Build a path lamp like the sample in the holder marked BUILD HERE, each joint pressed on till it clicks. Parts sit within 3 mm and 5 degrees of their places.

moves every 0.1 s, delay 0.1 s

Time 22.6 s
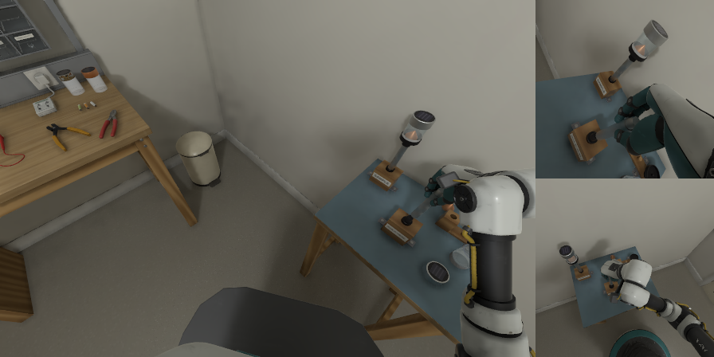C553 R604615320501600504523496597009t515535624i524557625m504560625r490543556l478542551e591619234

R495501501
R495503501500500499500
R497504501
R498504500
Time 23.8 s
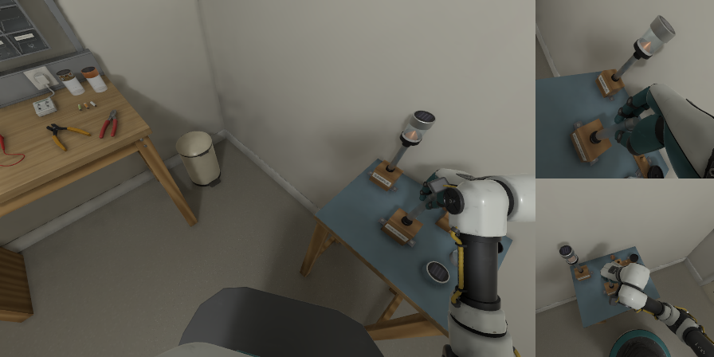C553 R603619320502600504523495597009t513534624i524556625m505561625r490543556l478542551e587621233

hold
hold
R499501500
R499504500
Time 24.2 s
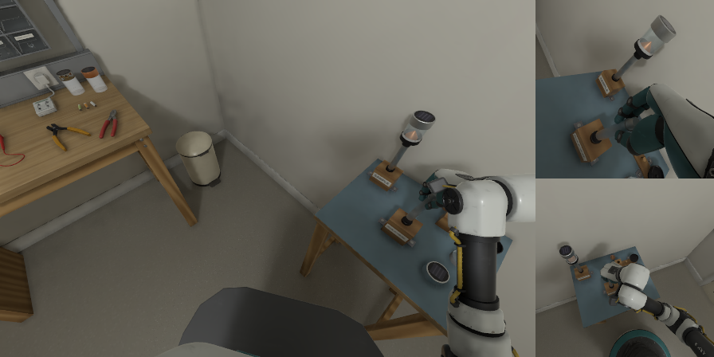C553 R602619320502600504522496597009t513534624i524556625m505561625r490543556l478542551e587622233

R499506500
R499506500
R499506499
R498506499
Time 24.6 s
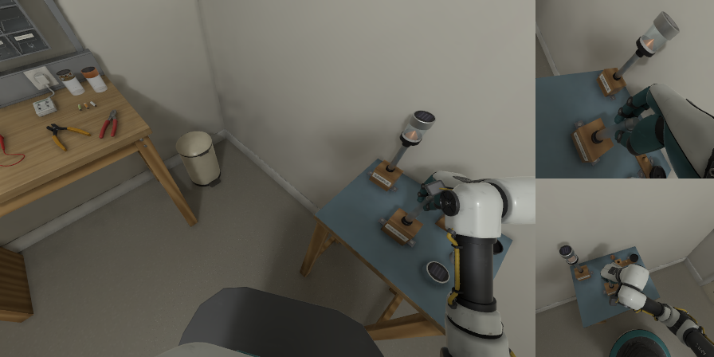C553 R603622320502600504522496597009t513534624i524556625m505561625r490543556l478542551e586622232

R498506500
R498507500
R499509499
R500511499
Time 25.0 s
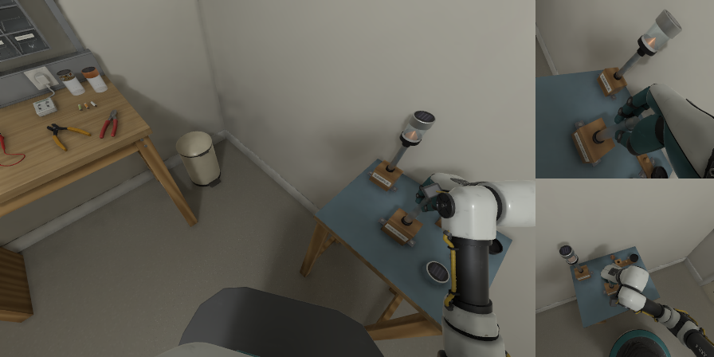C552 R603623321502600505523494597009t513535624i524556625m505561625r490543556l478542551e585623232

R500511500
Rt506532484i496485493m500482491
R499506499
R499501499
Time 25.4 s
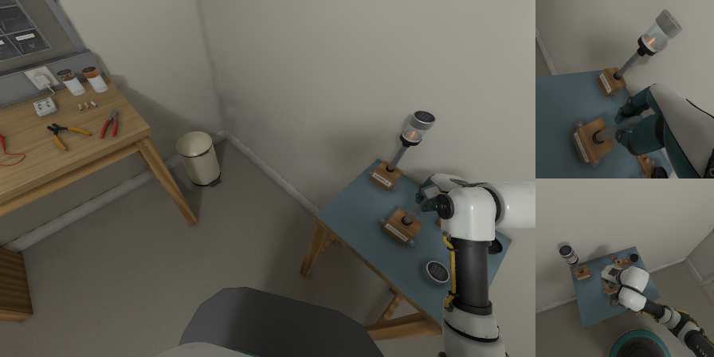C552 R603623321502600506522494597009t513536623i524556625m504561625r490543556l478542551e585623232

R499497500
R499492500
R499490500
R498489499
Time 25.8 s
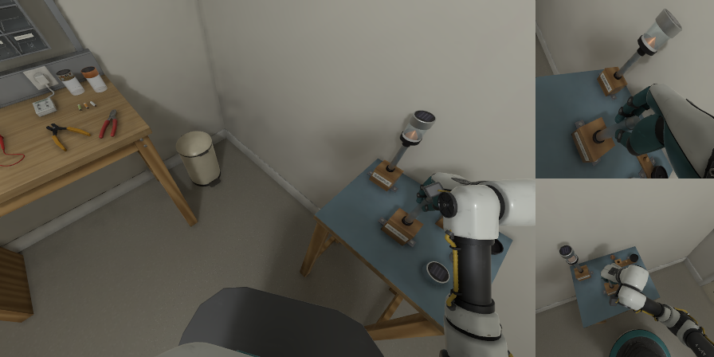C553 R603622320502600504522496597009t514536623i524557625m504562625r490543556l478542551e585622231

R498493499
hold
hold
hold
R499502500
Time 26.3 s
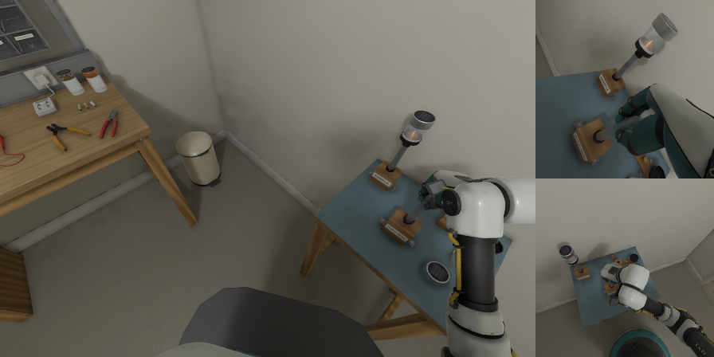C553 R603620320502600504522495597009t514536623i524557625m504561625r490543556l478542551e586622233

R498506500t503524490i497487495m501486494
R498507500t501508497i499495498m501495498
R499503499t500499500i500501500m500501500
R499501499t500497500i500503500m499503500
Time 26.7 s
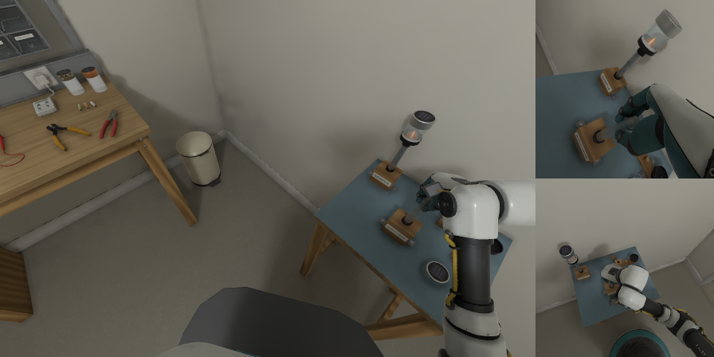C553 R602623320502600504522495597011t514534623i524558625m504562626r490543556l478542551e585623232

Rt500496500i500505500m499505500
Rt501491500i500510499m501508499r500500503l501499503
R499498500t501493501i500509500m502507500r500499504l500499503
Ri500505500m502501500r500498507l501498506
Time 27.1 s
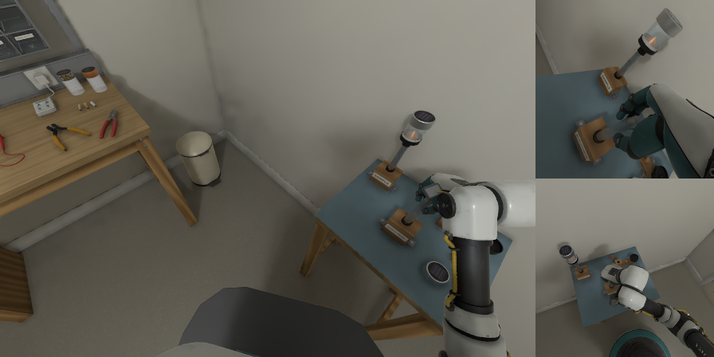C553 R602623320502600504522495597025t514528624i524566625m504569625r490542558l478541552e585623231

Rr500499504l500499503
Rm501497500r500500503
R499495500r500500502l500500502
R499489500
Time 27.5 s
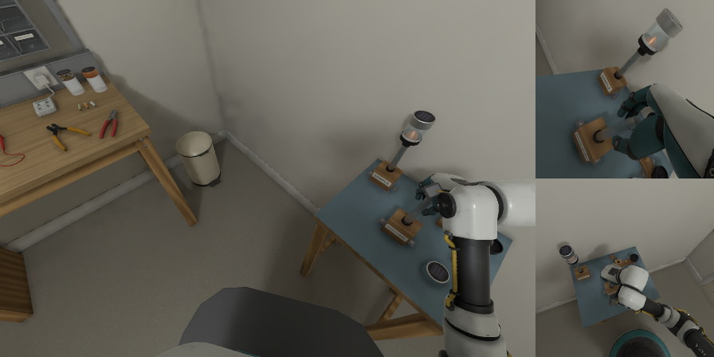C553 R603623320502600504522496597029t514525624i524569625m506569625r490541563l478540556e585623231

R499481499r500500502
R498475499r500500502l501500502
R499473499t501488500i500511500m500512500
R501474499t501478500i500521500m500522500r500499501
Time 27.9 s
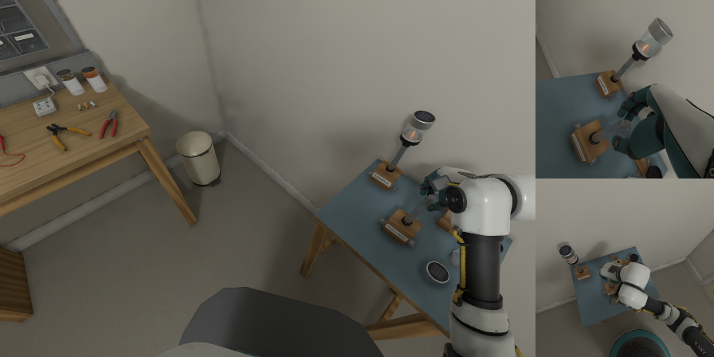C553 R602616320502600504523495597030t514525624i524569625m506569625r490541566l479539559e587621234

R509483498
R519495495499500500500
R531508492
R540516490499500501500i500501500
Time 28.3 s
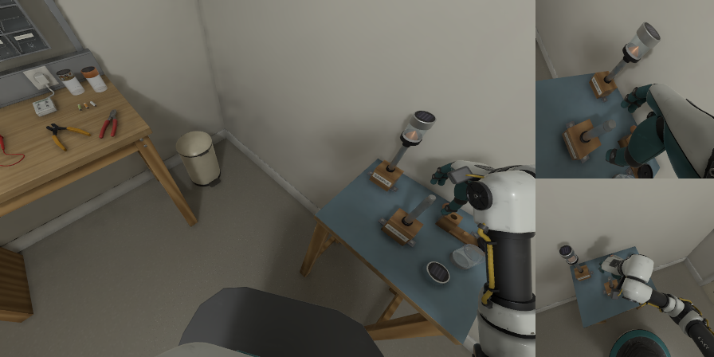C553 R608611319502600503522496597071t515504625i524589625m506590625r490540566l479539559e596615233

R545521489
R546524488
R546526488500500500500
R546526489
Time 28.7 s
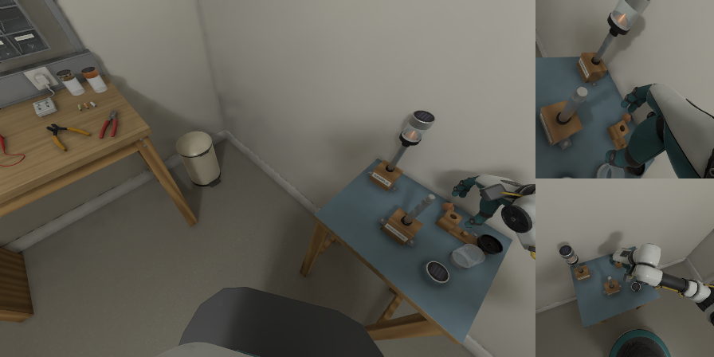C553 R626621315501600502522498597072t515503624i524590625m506590625r490540566l479539559e614599215

R546526490500500500500
R547527489499500500500
R546528489
R545528489
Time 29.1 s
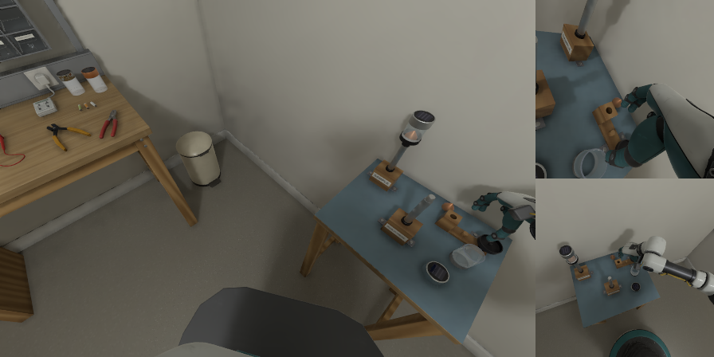C553 R644632311500600501522499598072t515503624i524590625m506590625r490540566l479539559e619589209

R540526490500500500500
R533522492
R523516494499500500500
R514511496
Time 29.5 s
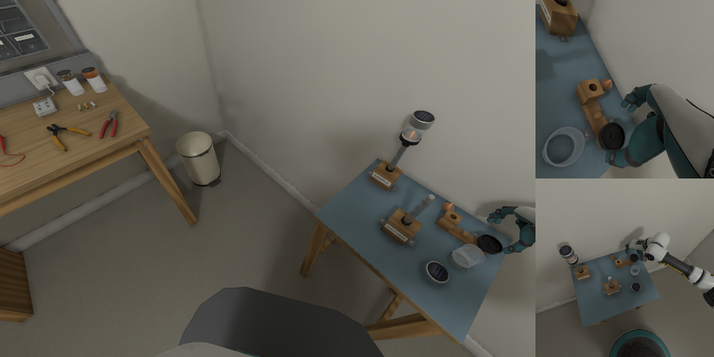C553 R660643307499600500522500598072t515503624i524590625m506590625r490540566l479539559e618593213

R507506497
hold
hold
hold
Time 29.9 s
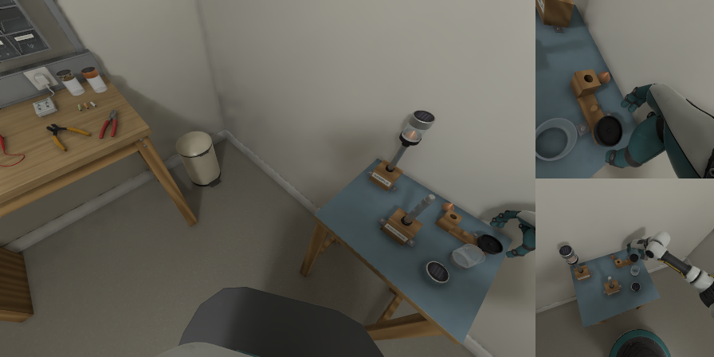C553 R663645307500600500522500598072t515503624i524590625m506590625r490540566l479539559e617594214

R499506500t500503500i500498500m500498500
R499513500t500514500i499493500m500493499r500500498l500500499
R499520500t500505500i500497500m500498500r499500500l500499500
R499521500t500515499i499492500m500492499r500501498l500500498
R499519500t500495500i500502500m500501500r500500501l500500501
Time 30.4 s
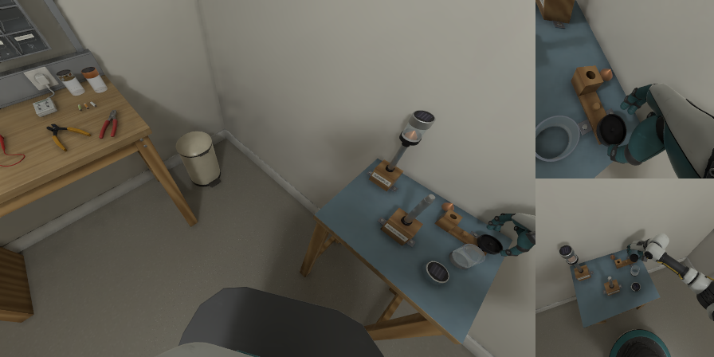C553 R663650307500600500522500598059t515512625i523585625m506585625r490540565l479539559e615597215

R498513500m500502500l500500501
R499505499t500491500
Rt500496500
Rt500499500
